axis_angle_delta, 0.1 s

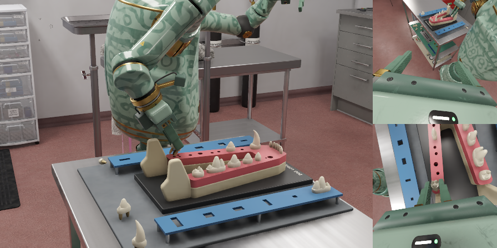R 110 -535 100, 45 22 -86, 43 -90 -1, 21. L 433 133 342, -18 -82 -54, -96 26 -8, 110. Base. Camera 183 -1660 531, -4 95 -32, 100 4 1

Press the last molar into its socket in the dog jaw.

right position: 0.2 0.2 -0.3; rotation: 0.88 -0.47 0.09 0.5; gripper: 0.0
left position: 0.0 0.0 0.0
base: 0.0 0.0 0.0
